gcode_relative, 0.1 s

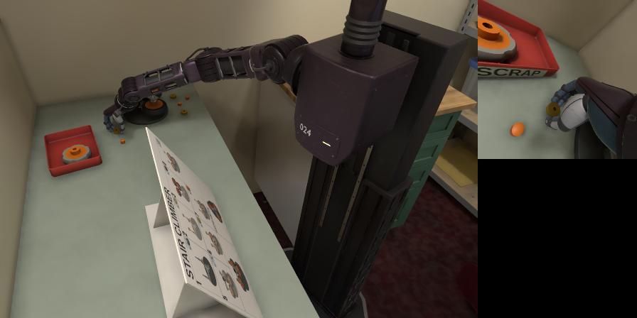R 352 -673 16, 0 1 -100, 47 -88 0, 26, tips 13 20 104, 20 58 105, 6 58 105, -8 34 56, -18 33 50. Base. Camera 629 372 746, -47 -60 -65, -80 61 2

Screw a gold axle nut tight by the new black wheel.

G91 G1 X0.0 Y0.0 Z0.0 A0.0 B0.0 C0.0 S17.9
M100 (thumb) 0.1 2.4 0.0
M100 (index) 0.0 -1.5 0.0
M100 (middle) 0.0 -2.5 0.0
